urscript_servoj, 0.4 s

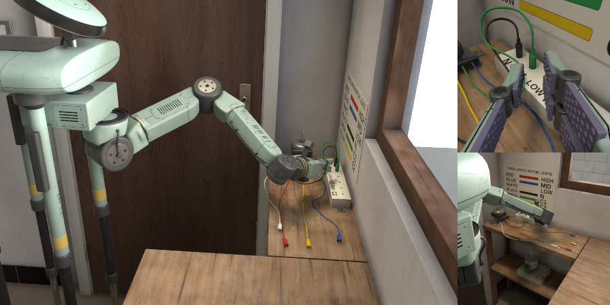R joints -51 109 113 101 -33 -91 62, 866 242 98, 54 80 -27, 83 -56 1, 20. Torso joints 590. Base. Camera 777 -1150 769, -15 89 -42, 99 17 1
servoj([-0.8830, 1.8979, 1.9789, 1.7661, -0.5847, -1.5937, 1.0904])
rq_move(213)
set_torso([0.590])
set_base([0.000, 0.000, 0.0000])

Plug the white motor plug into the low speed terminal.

servoj([-0.8449, 1.9112, 1.7964, 1.7096, -0.9402, -1.7060, 1.1758])
set_torso([0.589])
set_base([0.000, 0.000, 0.0001])
